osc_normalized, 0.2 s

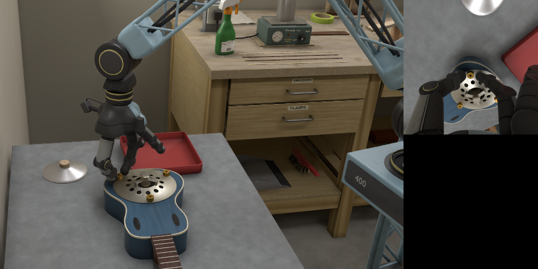R 644 -345 85, 1 1 -100, -85 -53 -1, 20, tips 0 -23 176, 30 122 159, 0 21 178, -30 125 157. Camera 1017 730 780, -42 -78 -46, -89 45 7

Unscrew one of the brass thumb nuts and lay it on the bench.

[0.001, -0.003, 0.000, -0.004, -0.005, -0.027, 0.83, 0.000, 0.019, 0.000, 0.000, 0.000, 0.000, 0.000, -0.022, 0.001, 0.000, 0.000, 0.000]
